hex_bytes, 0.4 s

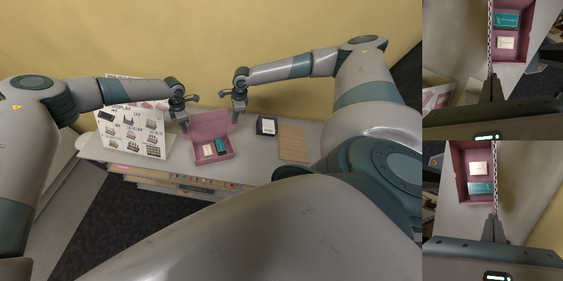R 129 605 513, 1 100 -3, -5 3 100, 2. L -142 606 448, 1 100 -3, 40 -3 -91, 2. Base. Head -26 57. Camera 1654, 0 84 54, 100 0 0

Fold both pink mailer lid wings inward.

81067C8326B38CEEC4FFD80E97C8309458BE153FF5800800800800800
